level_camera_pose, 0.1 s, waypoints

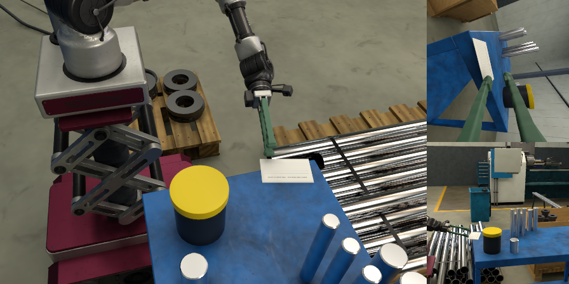R 145 685 624, 8 22 -97, 1 -97 -22, 28. Camera 727, 0 73 68, 100 0 0
R536671406508522403501403478028

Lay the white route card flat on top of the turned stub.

R534675410508511401500401489028
